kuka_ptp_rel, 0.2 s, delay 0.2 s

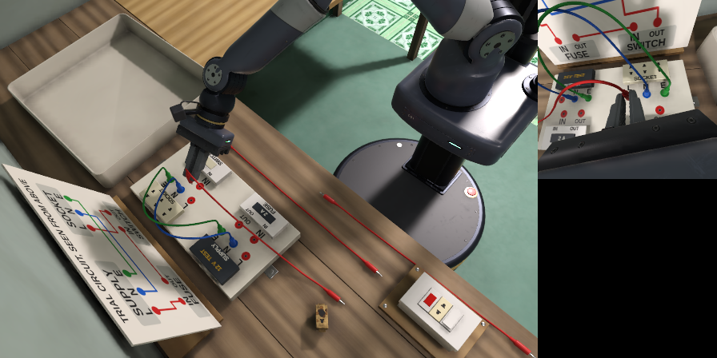R joints 35 57 73 63 32 -95, 647 -280 104, 68 10 -73, 17 -99 2, 9. Torso joints 527. Camera 827 195 853, -33 -39 -86, -70 71 -6

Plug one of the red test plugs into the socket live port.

PTP_REL {A1 -0.05, A2 0.35, A3 -0.03, A4 0.95, A5 -0.20, A6 -0.84}
GRIP(0.4)
